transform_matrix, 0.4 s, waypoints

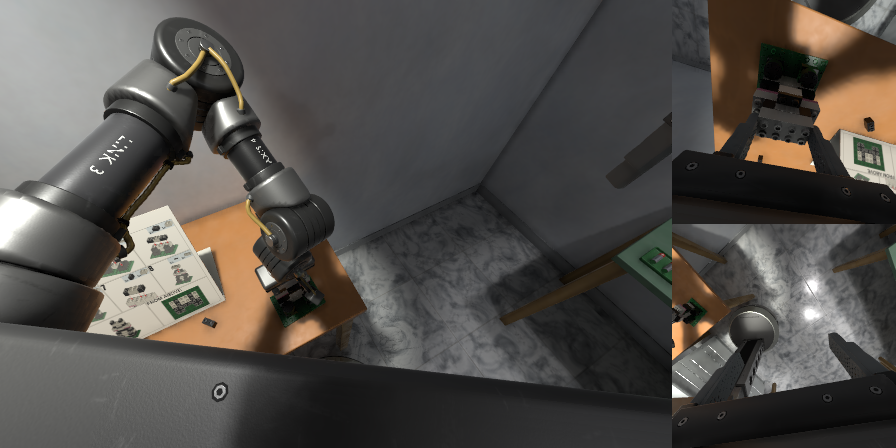R 369 -350 522, 0 0 -100, 18 -98 0, 110. L 348 145 149, 19 15 -97, -62 78 0, 62. Camera 119 7 738, 55 6 -83, 10 -99 0
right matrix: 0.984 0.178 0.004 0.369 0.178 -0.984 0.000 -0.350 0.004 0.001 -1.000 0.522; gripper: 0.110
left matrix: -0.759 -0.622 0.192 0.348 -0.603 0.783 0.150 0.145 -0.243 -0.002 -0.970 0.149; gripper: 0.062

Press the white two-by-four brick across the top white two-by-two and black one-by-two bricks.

right matrix: 0.984 0.178 0.003 0.371 0.178 -0.984 0.000 -0.351 0.003 0.000 -1.000 0.521
left matrix: -0.760 -0.622 0.187 0.348 -0.604 0.783 0.149 0.145 -0.239 0.000 -0.971 0.137; gripper: 0.053
